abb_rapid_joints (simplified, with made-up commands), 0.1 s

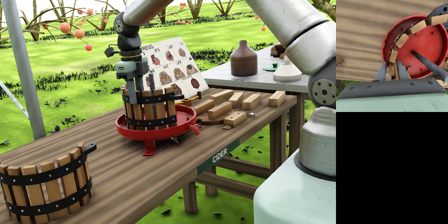R joints 14 39 19 82 -13 61 -4, 631 -23 167, 0 0 -100, 19 -98 0, 30. Torso joints 468. Base. Camera -137 687 445, 64 -70 -30, -76 -64 -10
MoveAbsJ [14.3,38.7,18.7,82.4,-13.2,61.1,-4.2], v10, fine, tool0;
g_MoveTo 29.9;
Set_torso [468.3];
Set_base [0.0,0.0,0.0];

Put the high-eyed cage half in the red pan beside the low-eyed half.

MoveAbsJ [14.0,37.2,18.8,81.1,-12.6,63.8,-3.6], v150, fine, tool0;
